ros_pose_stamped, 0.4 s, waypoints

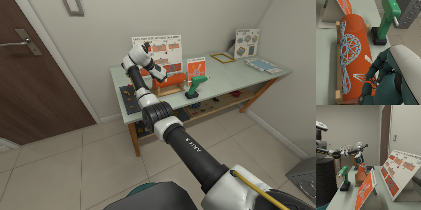R 698 -254 120, 35 -11 -93, -41 -91 -5, 3, tips 18 32 105, 19 56 107, 6 44 67, -10 40 60, -21 40 54. Base. Camera 165 -32 505, 62 -27 -74, -34 -94 6
pose: {position: {x: 0.6984, y: -0.2544, z: 0.1197}, orientation: {x: 0.960, y: -0.210, z: 0.184, w: 0.015}}
gripper: {position: 0.0031}
thumb: {thumb_x: 0.0179, thumb_y: 0.0319, thumb_z: 0.1051}
index: {index_x: 0.0187, index_y: 0.0563, index_z: 0.1065}
middle: {middle_x: 0.0062, middle_y: 0.0436, middle_z: 0.0668}
ring: {ring_x: -0.0097, ring_y: 0.0405, ring_z: 0.0601}
little: {little_x: -0.0213, little_y: 0.0402, little_z: 0.0543}
base: {forward: 0.0000, left: 0.0000, turn_left: 0.000}

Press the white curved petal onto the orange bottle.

pose: {position: {x: 0.6910, y: -0.2721, z: 0.1399}, orientation: {x: 0.931, y: -0.242, z: 0.273, w: -0.017}}
gripper: {position: 0.0004}
thumb: {thumb_x: 0.0169, thumb_y: 0.0368, thumb_z: 0.1064}
index: {index_x: 0.0187, index_y: 0.0522, index_z: 0.1077}
middle: {middle_x: 0.0062, middle_y: 0.0439, middle_z: 0.0746}
ring: {ring_x: -0.0096, ring_y: 0.0398, ring_z: 0.0658}
little: {little_x: -0.0212, little_y: 0.0393, little_z: 0.0592}
base: {forward: -0.0001, left: 0.0000, turn_left: -0.001}
